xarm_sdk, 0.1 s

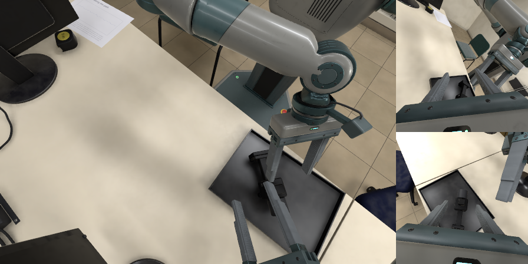R 535 250 175, 31 43 -85, 80 -60 -1, 86. L 652 213 205, -60 -66 -44, -71 19 68, 80. Camera 750 116 633, -28 -20 -94, -67 74 4
right.set_servo_cartesian([534.6, 250.0, 175.5, -179.4, -32.3, 53.1])
right.set_gripper_position(571)
left.set_servo_cartesian([651.9, 213.4, 204.6, 123.0, -35.4, -63.1])
left.set_gripper_position(534)

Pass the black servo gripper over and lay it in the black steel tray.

finish()
